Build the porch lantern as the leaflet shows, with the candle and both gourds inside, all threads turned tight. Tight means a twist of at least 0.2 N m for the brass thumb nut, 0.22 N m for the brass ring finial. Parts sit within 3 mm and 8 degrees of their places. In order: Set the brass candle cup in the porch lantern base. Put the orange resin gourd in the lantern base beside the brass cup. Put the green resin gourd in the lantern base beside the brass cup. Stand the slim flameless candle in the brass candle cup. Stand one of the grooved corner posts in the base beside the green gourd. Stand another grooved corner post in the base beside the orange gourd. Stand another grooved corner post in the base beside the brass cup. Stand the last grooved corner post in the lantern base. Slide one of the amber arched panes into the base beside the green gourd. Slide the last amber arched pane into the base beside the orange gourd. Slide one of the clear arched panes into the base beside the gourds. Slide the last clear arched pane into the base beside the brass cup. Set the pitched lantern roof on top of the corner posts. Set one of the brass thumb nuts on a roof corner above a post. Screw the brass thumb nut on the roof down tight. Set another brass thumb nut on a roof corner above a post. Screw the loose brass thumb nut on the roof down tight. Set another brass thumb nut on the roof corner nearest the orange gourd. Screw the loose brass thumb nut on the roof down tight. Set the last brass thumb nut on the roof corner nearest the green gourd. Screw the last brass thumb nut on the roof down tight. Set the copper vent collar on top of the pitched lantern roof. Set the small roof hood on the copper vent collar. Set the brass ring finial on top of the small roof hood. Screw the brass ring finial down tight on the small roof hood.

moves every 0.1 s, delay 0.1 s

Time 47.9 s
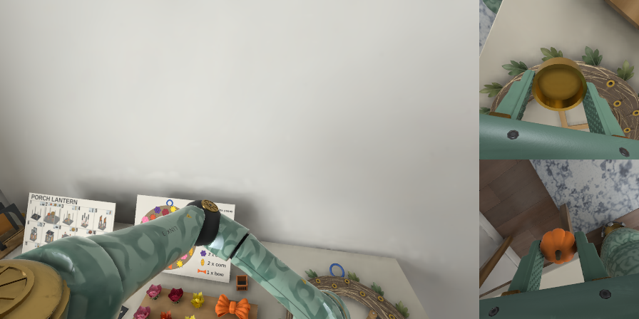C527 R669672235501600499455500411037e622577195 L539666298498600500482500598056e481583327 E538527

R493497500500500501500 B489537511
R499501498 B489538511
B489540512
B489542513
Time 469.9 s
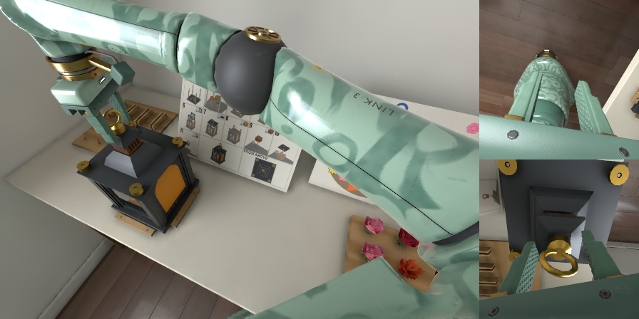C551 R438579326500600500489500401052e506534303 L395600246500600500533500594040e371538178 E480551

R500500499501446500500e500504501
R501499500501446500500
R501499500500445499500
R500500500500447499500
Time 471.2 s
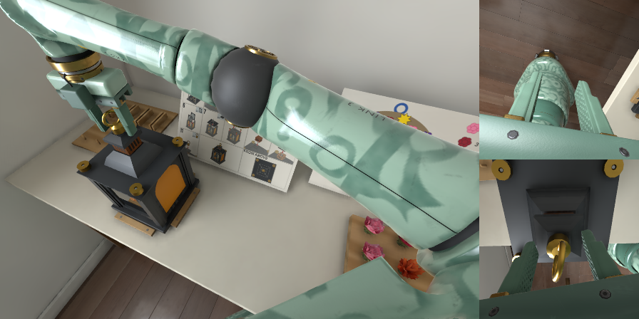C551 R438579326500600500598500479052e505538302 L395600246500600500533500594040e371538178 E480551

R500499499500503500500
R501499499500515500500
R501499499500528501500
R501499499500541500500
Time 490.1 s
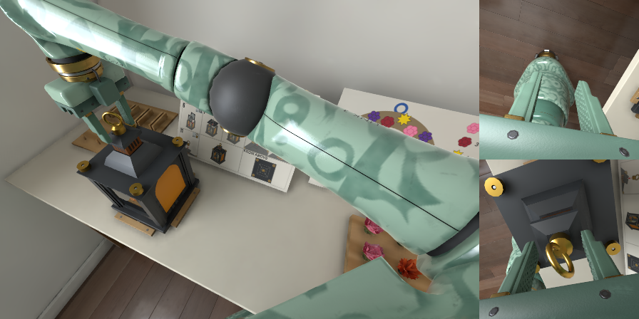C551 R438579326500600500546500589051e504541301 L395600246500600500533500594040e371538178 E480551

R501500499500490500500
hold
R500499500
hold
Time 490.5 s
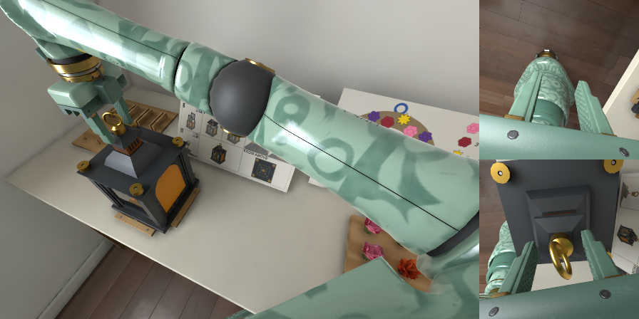C551 R438579326500600500527500596051e504541301 L395600246500600500533500594040e371538178 E480551

hold
hold
R501499500500500500467
hold
hold
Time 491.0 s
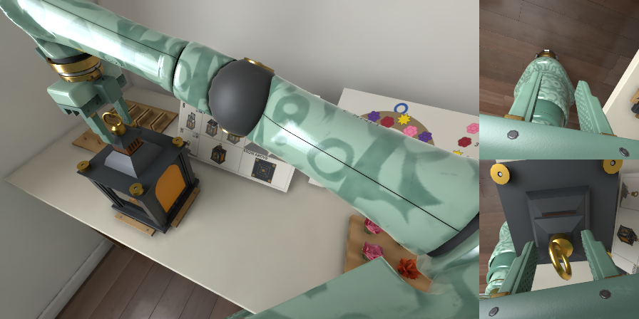C551 R438579326500600500527500596043e504541301 L395600246500600500533500594040e371538178 E480551

hold
R500499499500508500500
R500499499500522500492
R500499499500537501500
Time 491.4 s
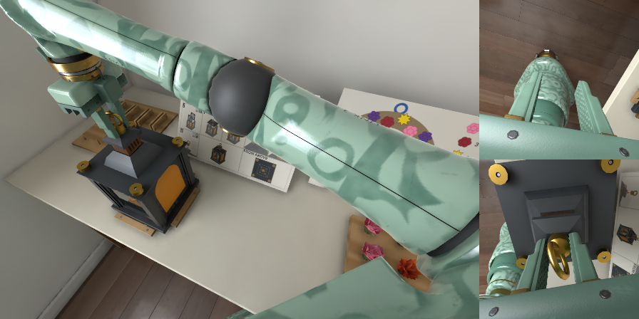C551 R438579326500600500531500595025e504541301 L395600246500600500533500594040e371538178 E480551

R500499499500549501500
R500499499500555500500e504492503
R500499499499557500500
R500499499499558501500
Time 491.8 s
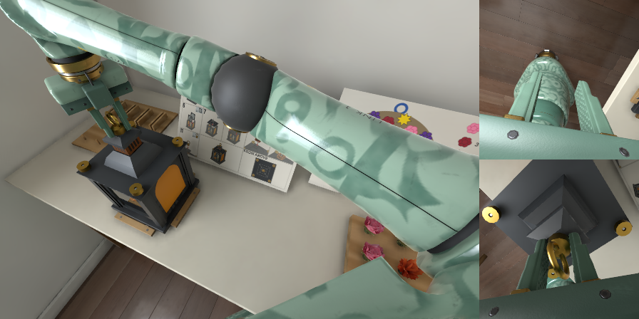C551 R438579326500600500576500565024e505539302 L395600246500600500533500594040e371538178 E480551

R500499499500558501500
R501499499500557500500
R501499499500557500500
R501499499500557501500
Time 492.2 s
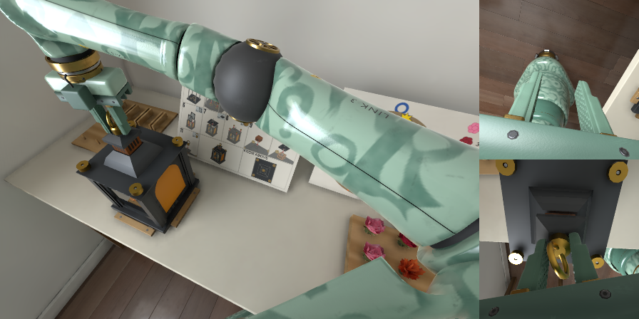C551 R438579326500600500597500477024e506536302 L395600246500600500533500594040e371538178 E480551

R501499499500558501500
R501499499500558500500
R501499499500557500500
R501499499500558501500
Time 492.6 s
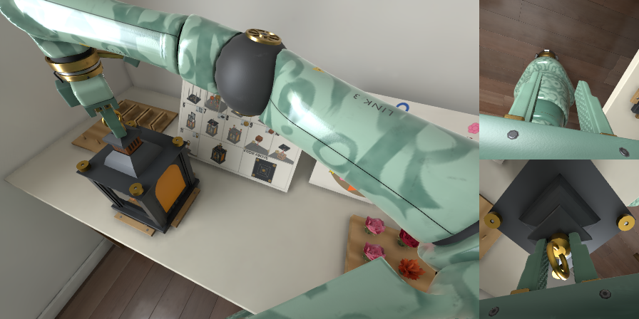C551 R438579326500600501557501418024e507534303 L395600246500600500533500594040e372538178 E480551

R501499499500558501500e502490501
R501499499499558501500
R501499498499557500500
R501499498499558500500
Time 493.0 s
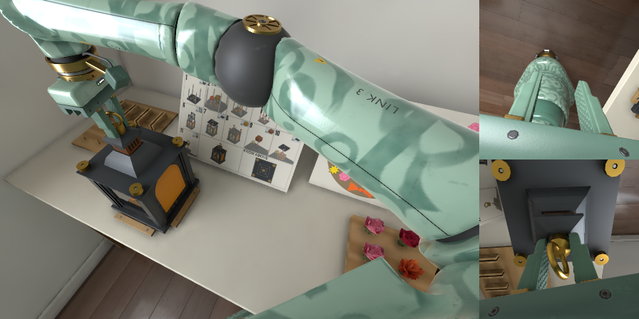C551 R438579326500600501478501403024e507531303 L395600246500600500533500594040e372538178 E480551

R501499498500557500500
R501499498500558500500
R501499498500557500500
R501499498499557501500
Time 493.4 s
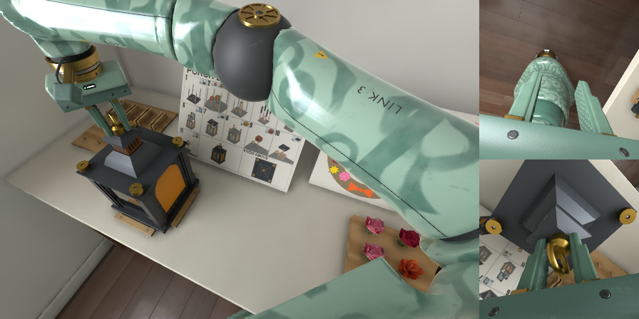C551 R438579326501600500408501461024e507528302 L395600246500600500533500594040e372538178 E480551

R501499498499558501500
R501499498500551501500
R500499498500538500500
R500499498500524500527
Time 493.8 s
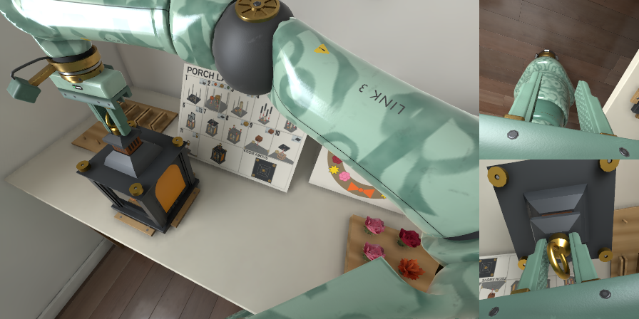C551 R439579326500600500408500538024e507526302 L395600246500600500533500594040e372538178 E480551

R500499498500511500500
hold
hold
R501499500500492500500
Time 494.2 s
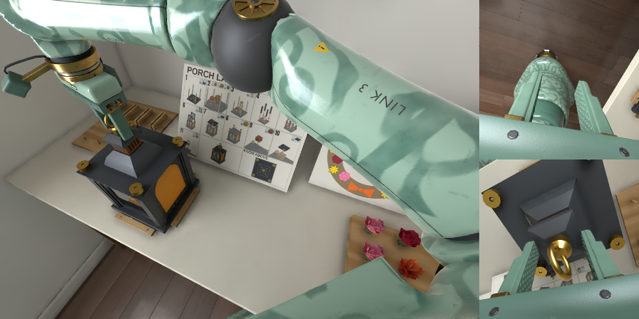C551 R438579326500600500418500558051e507525301 L395600246500600500533500594040e371538178 E480551

R501499500500478500500
R501500500500464500500
R500500500500454500500
R500500500500448500500
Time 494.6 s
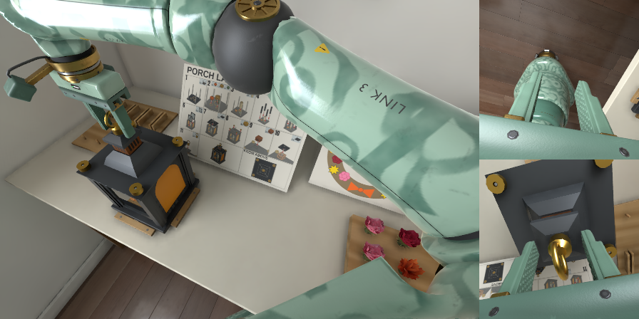C551 R438579326500600500405500533051e507526302 L395600246500600500533500594040e371538178 E480551

R500500499500446500500
R501500499501446500500
R501499500501445499500
R501499500500446499500
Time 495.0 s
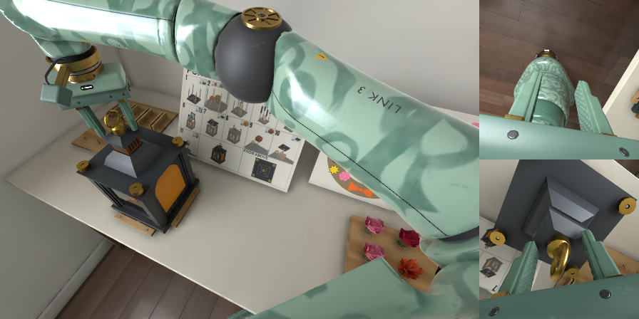C551 R438579326500600500410500457051e507530303 L395600246500600500533500594040e372538178 E480551

R500500499500446500500e499504500
R500500499500446500500
R501499500501446500500
R500501500501446500500
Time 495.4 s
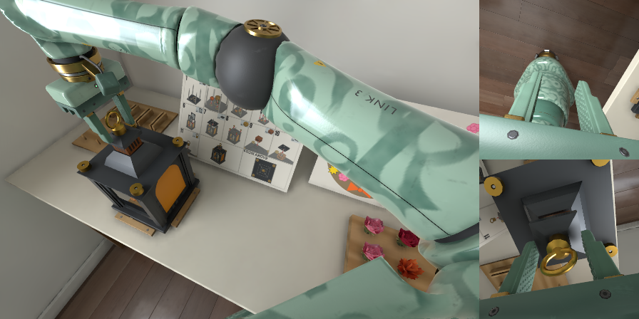C551 R438579326500600500466500406051e507532303 L395600246500600500533500594040e371538178 E480551

R500500500500446500500
R500500499500446499500
R501499499501446500500
R500499500501452500500
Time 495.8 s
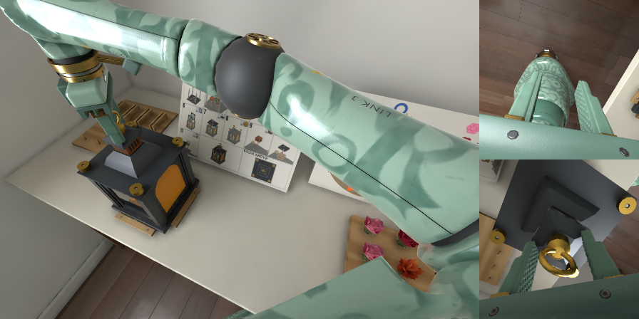C551 R438579326500600500543500409051e506536303 L395600246500600500533500594040e371538178 E480551

R501500501500464500500
R500500499500477500500
hold
hold
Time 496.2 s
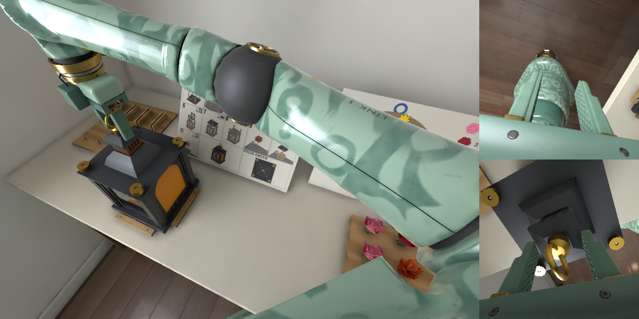C551 R438579326500600500584500445051e506538303 L395600246500600500533500594040e371538178 E480551

hold
R501499500500500500460
R501499501
hold
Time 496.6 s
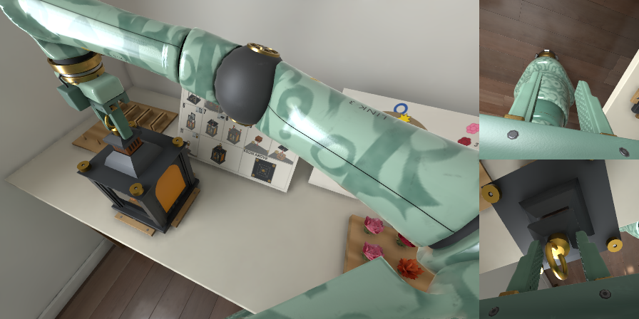C551 R438579326500600500585501447040e506538303 L395600246500600500533500594040e371538178 E480551

hold
R501499500500506500500
R501499500500517500500
R501499500500528500500
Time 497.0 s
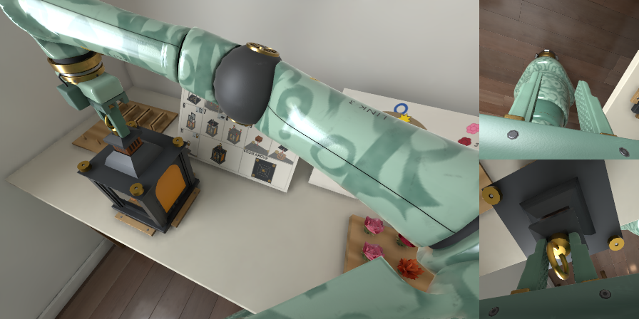C551 R438579326500600500583500444024e506537303 L395600246500600500533500594040e371538178 E480551

R501499500500536500500
R501499500500540500500e502492501
R501499500500542500500
R501499500500539500500
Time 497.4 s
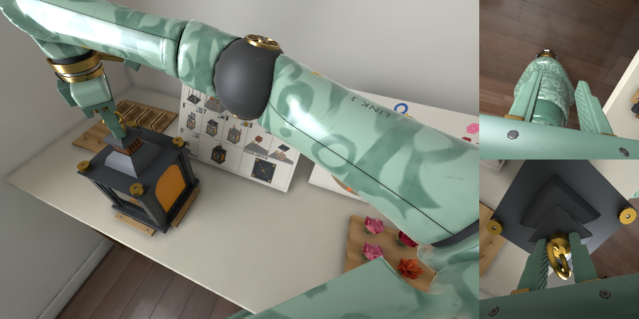C551 R438579326500600500541500409024e506535303 L395600246500600500533500594040e371538178 E480551

R501499500500533500500
R501499500500526500500
R501499499500522500500
R501499499500519500500
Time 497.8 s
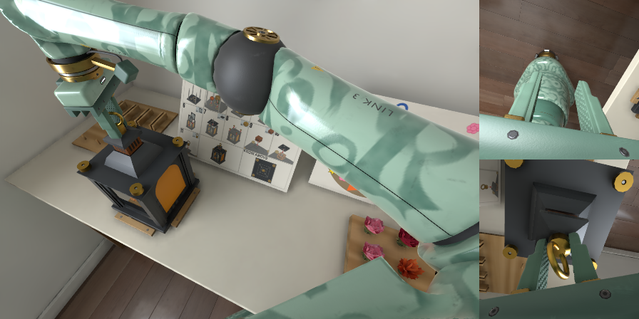C551 R438579326500600501497501400024e506534303 L395600246500600500533500594040e371538178 E480551

R501499499500518500500
R501499499500518500500
R501499499500518500500
R501499499500518500500
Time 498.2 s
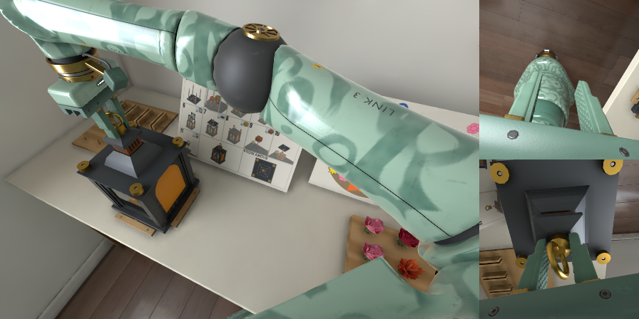C551 R438579326501600501471501404024e506533302 L395600246500600500533500594040e372538178 E480551

R501499499500519500500
R501499499500519501500
R501499499500518501500
R501499499500516500500
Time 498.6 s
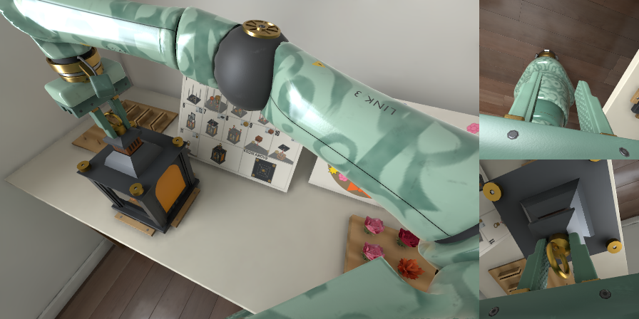C551 R438579326500600501449501414024e507532303 L395600246500600500533500594040e371538178 E480551

R501499499499512500500
R500499499500508500500
R500499500500506500500
R500499500500507500500
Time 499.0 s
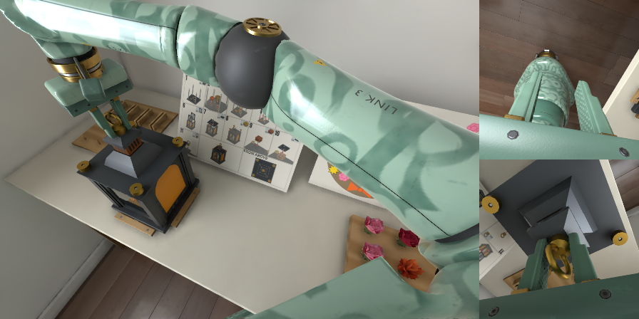C551 R438579326500600500435500424024e507532303 L395600246500600500533500594040e371538178 E480551

R500499500500507500500
R500499500500507500500
R500499500500507500500
R500499500500507500500
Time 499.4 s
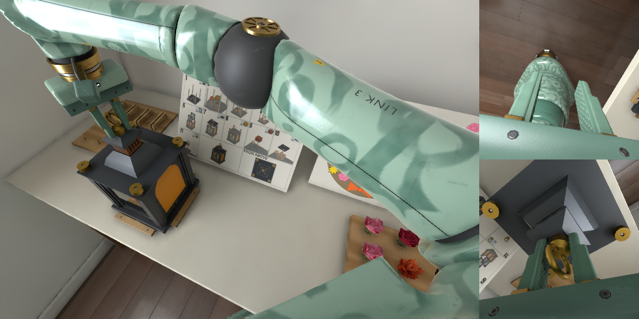C551 R438579326500600500428500430024e506531303 L395600246500600500533500594040e371538178 E480551

R500500500500498500500
hold
hold
hold
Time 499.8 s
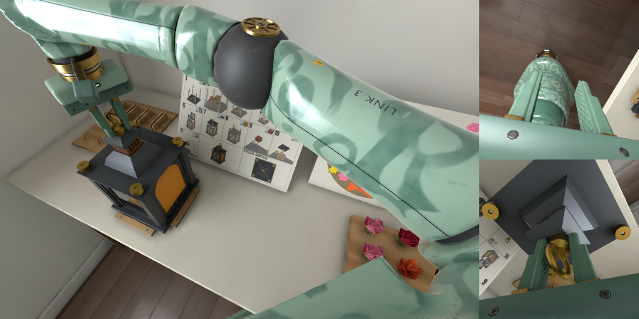C551 R438579326500600500428500430024e506532303 L395600246500600500533500594040e371538178 E480551

hold
R500500499500499500516
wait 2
R501499500
R501496500
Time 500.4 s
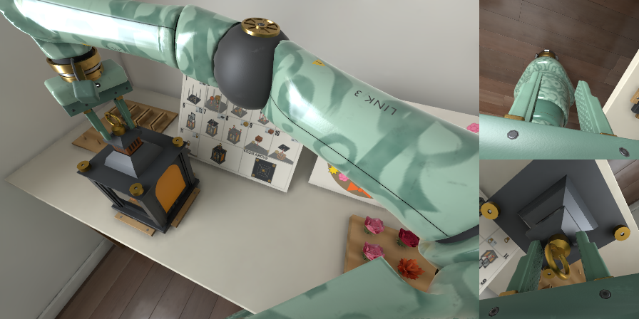C551 R438580326500600500428500430040e506532303 L395600246500600500533500594040e371538178 E480551

R501489500
R500479499
R500467499
R503464500
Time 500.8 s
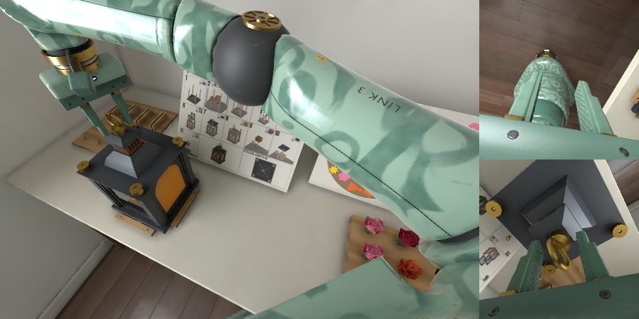C551 R438577326500600500429500430040e506529302 L395600246500600500533500594040e371538178 E480551

R508471502
R513483505
R516492506
R519496506
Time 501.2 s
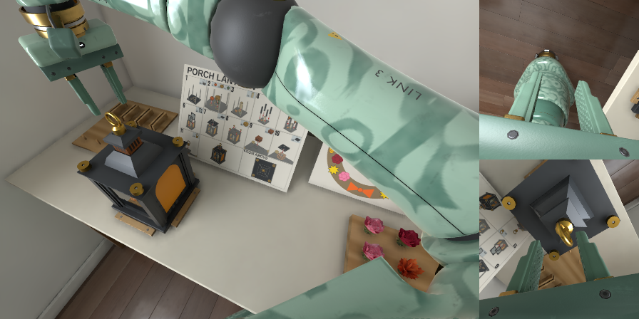C551 R441563327500600500429500430040e507523302 L395600246500600500533500594040e371538178 E480551

R521498507
R522499508
R522501507
R525503508
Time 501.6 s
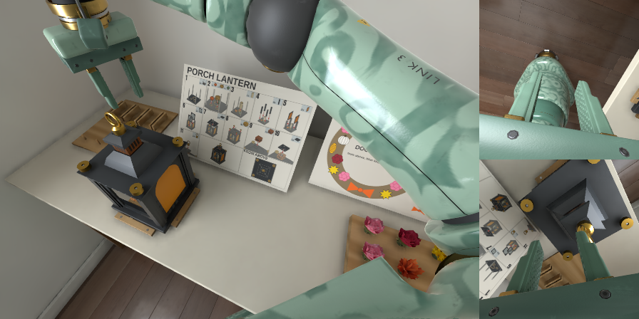C551 R449562330500600500429500430040e517523309 L395600246500600500533500594040e371538178 E480551

R534505512
R544508517
R551511519
R553513519
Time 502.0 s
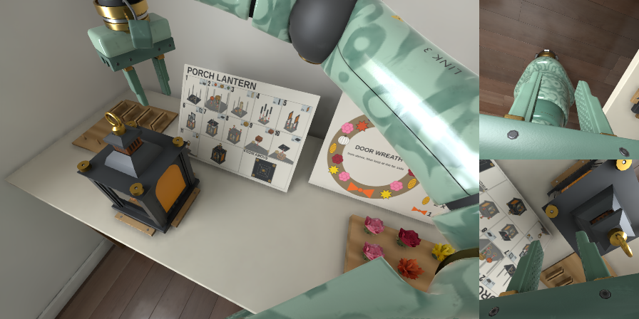C551 R463565335500600501429500430040e532524317 L395600246500600500533500594040e372538178 E480551

R553514519
R553514520
R553515520
R553514520
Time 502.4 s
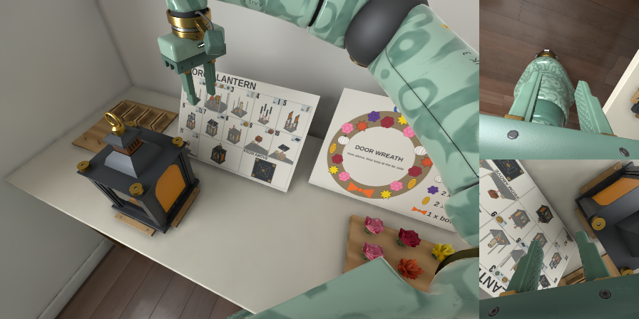C551 R482570342500600500429500430040e553529322 L395600246500600500533500594040e371538178 E480551

R553514519
R552513519
R548513517
R540510515e529513494
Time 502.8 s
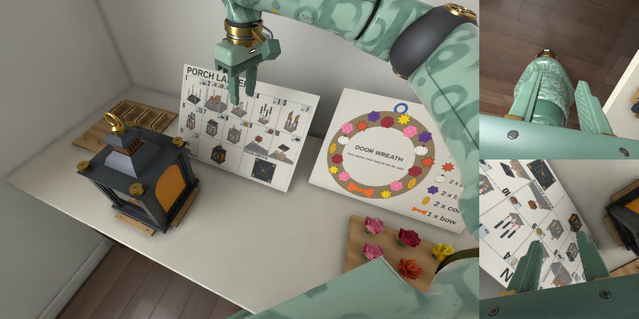C551 R507577351500600500429500430040e572534322 L395600246500600500533500594040e371538178 E480551

R528508510
R516504506
R507501502
hold
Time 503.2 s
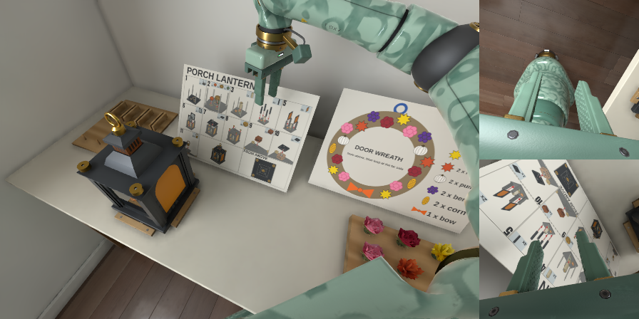C551 R519580356500600500429500430040e581538320 L395600246500600500533500595040e371538178 E480551

hold
hold
hold
hold
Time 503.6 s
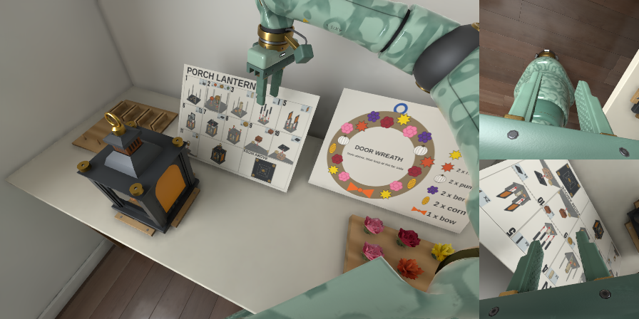C551 R520580356500600500429500430040e581538320 L395600246500600500533500594040e371538178 E480551

hold
hold
hold
hold
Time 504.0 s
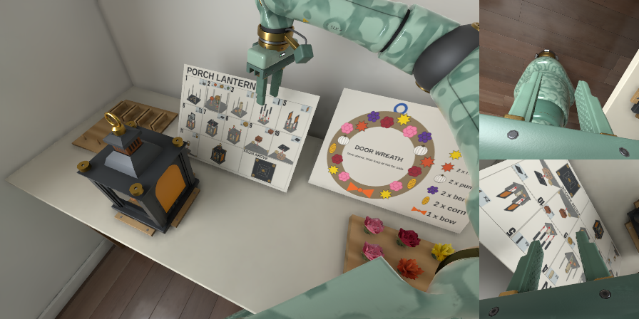C551 R520580356500600500429500430040e581538320 L395600246500600500533500594040e371538178 E480551

done
